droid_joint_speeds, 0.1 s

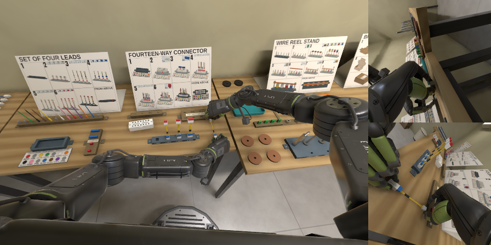R joints 79 27 -114 57 -30 41 74, 583 -113 827, 26 10 -96, -12 99 8, 11, tips 15 28 124, 15 65 125, 7 43 74, -10 40 66, -21 39 59. L joints 40 8 -91 87 -28 -48 12, 466 -132 812, 87 8 -49, -11 99 -3, 1, tips 16 -35 124, 16 -58 126, 7 -45 63, -10 -43 56, -22 -42 51. Torso joints 460. Base. Head 3 53. Camera 99 3 1421, 60 3 -80, 5 -100 0

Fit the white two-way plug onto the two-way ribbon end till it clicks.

[0.18, 0.18, -0.10, 0.40, -0.07, -0.14, 0.17, 0.88, 0.000, 0.000, 0.000, 0.000, 0.000, 0.000, 0.000, 0.000, 0.000, 0.000, 0.000, 0.000, 0.000, 0.000, 0.000, 0.00, 0.00, 0.00, 0.00, 0.00, 0.00, 0.00, 1.00, 0.000, 0.000, 0.000, 0.000, 0.000, 0.000, 0.000, 0.000, 0.000, 0.000, 0.000, 0.000, 0.000, 0.000, 0.000, 0.000, 0.000, 0.000, 0.00, 0.00, 0.00]
